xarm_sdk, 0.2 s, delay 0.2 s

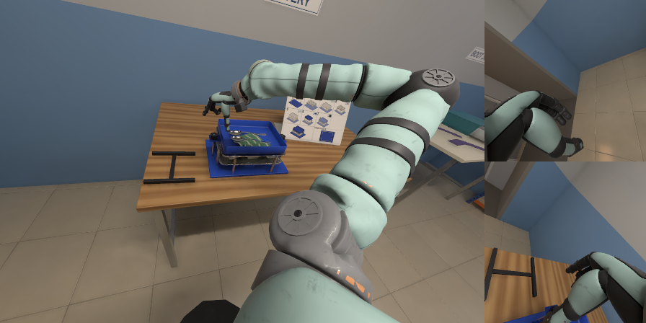R 456 -439 254, 16 0 -99, 99 5 16, 59, tips 13 -11 103, 13 85 105, 5 37 62. L 456 432 222, 0 0 -100, -100 -4 0, 32, tips 12 -17 105, 18 -62 105, 4 -62 106. Base. Head -56 35. Camera 155 -73 515, 32 -68 -66, -81 -56 18
right.set_servo_cartesian([456.1, -438.7, 254.0, 170.8, 0.2, 93.1])
right.set_gripper_position(626)
right.move_thumb(12.6, -10.9, 103.1)
right.move_index(13.1, 85.3, 105.0)
right.move_middle(5.5, 36.7, 62.3)
left.set_servo_cartesian([456.1, 431.9, 221.7, 179.9, -0.2, -87.5])
left.set_gripper_position(335)
left.move_thumb(12.4, -17.4, 104.6)
left.move_index(18.0, -61.6, 105.3)
left.move_middle(3.7, -62.0, 105.7)
base.move(0.0, 0.0, 0.0)
head.move(-56.0, 35.0)

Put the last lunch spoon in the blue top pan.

right.set_servo_cartesian([460.5, -420.5, 255.1, 170.7, -0.1, 97.8])
right.move_thumb(12.8, -10.5, 103.0)
right.move_index(13.2, 88.8, 103.5)
right.move_middle(4.7, 36.8, 62.3)
left.set_servo_cartesian([456.2, 431.9, 221.8, 179.8, -0.2, -87.5])
left.set_gripper_position(337)
left.move_thumb(12.3, -16.8, 104.8)
left.move_index(18.0, -61.5, 105.4)
left.move_middle(3.7, -61.9, 105.7)
base.move(0.0, 0.1, 0.0)
